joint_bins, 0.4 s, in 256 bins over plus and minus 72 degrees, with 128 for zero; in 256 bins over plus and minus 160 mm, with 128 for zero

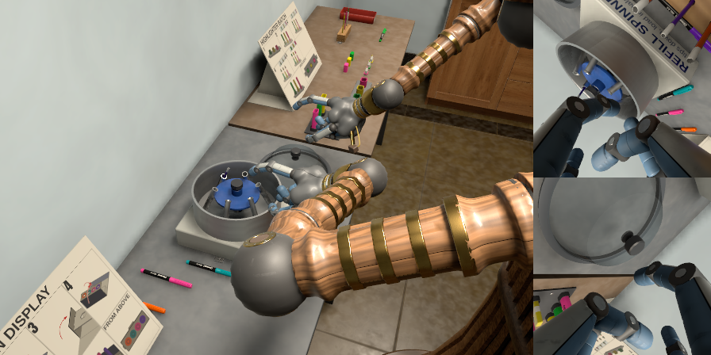R joints 107 81 -140 126 -8 -47 95, 457 -582 954, 65 -29 -70, 64 -29 71, 47, tips 0 31 132, 34 0 179, 0 97 179, -34 0 179. L joints 10 69 -119 117 7 -80 106, 529 -194 1003, 66 -35 -66, -63 22 -74, 47, tips 0 -30 133, 17 0 179, 0 -97 179, -17 0 179. Torso joints 517. Base. Camera 454 676 1829, 9 -75 -65, -99 -14 2

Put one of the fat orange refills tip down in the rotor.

128 128 128 128 128 128 128 62 128 128 129 128 128 128 128 128 128 128 128 128 132 130 123 139 144 126 122 61 128 128 128 128 128 128 128 128 128 128 128 128 127 128 128 128
